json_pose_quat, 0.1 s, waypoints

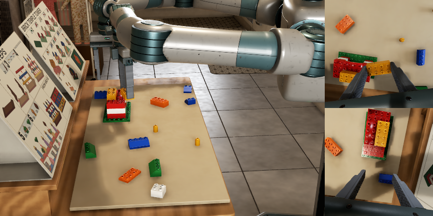R 738 -143 117, 0 0 -100, 98 20 0, 75. L 632 38 130, -2 0 -100, -48 88 1, 62. Base. Camera 289 1445 711, 14 -90 -41, -99 -15 -2
{"right": {"position": [0.738, -0.143, 0.117], "rotation": [0.001, -0.631, -0.776, 0.000], "gripper": 0.075}, "left": {"position": [0.632, 0.038, 0.130], "rotation": [0.007, 0.248, -0.969, -0.003], "gripper": 0.062}, "base": [0.000, 0.000, 0.000]}

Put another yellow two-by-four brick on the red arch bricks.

{"right": {"position": [0.758, -0.216, 0.099], "rotation": [0.001, -0.636, -0.772, 0.001]}, "left": {"position": [0.665, -0.025, 0.131], "rotation": [0.003, 0.130, -0.991, 0.003], "gripper": 0.047}, "base": [0.000, 0.001, -0.001]}
